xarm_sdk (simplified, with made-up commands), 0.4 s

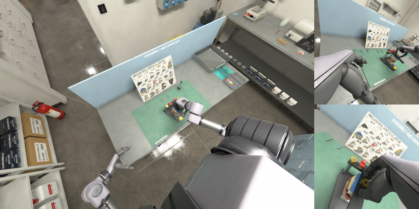R 293 -406 162, 3 -2 -100, 97 -26 3, 33, tips 15 23 124, 23 71 125, 5 71 125, -11 40 66, -27 38 59. L 297 94 244, -50 -67 -55, -86 47 21, 96, tips 15 12 123, 26 -105 124, 5 -106 125, -16 -106 122, -40 -102 103. Base. Head -48 66. Camera 200 -44 962, 27 -30 -91, -74 -67 0
right.set_servo_cartesian([292.9, -405.8, 161.6, 178.2, 0.7, 75.0])
right.set_gripper_position(294)
right.move_thumb(14.8, 22.7, 124.0)
right.move_index(22.6, 70.9, 124.9)
right.move_middle(5.0, 71.0, 125.3)
right.move_ring(-11.3, 40.1, 65.9)
right.move_little(-27.1, 37.9, 59.5)
left.set_servo_cartesian([297.3, 93.8, 244.3, 159.0, -53.9, -101.5])
left.set_gripper_position(850)
left.move_thumb(15.0, 12.0, 123.1)
left.move_index(25.9, -105.4, 124.4)
left.move_middle(5.0, -106.2, 125.3)
left.move_ring(-16.1, -106.3, 121.7)
left.move_little(-39.7, -102.0, 103.2)
base.move(0.0, 0.0, 0.0)
head.move(-48.0, 66.0)

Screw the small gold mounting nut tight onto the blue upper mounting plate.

right.set_servo_cartesian([293.1, -406.2, 164.7, 177.9, 0.0, 117.3])
right.move_thumb(14.8, 23.1, 124.0)
right.move_index(22.4, 70.2, 125.7)
right.move_ring(-11.4, 40.1, 65.9)
right.move_little(-27.4, 37.8, 59.5)
left.set_servo_cartesian([297.9, 93.2, 244.2, 159.0, -53.9, -101.6])
base.move(0.1, -0.2, 0.0)
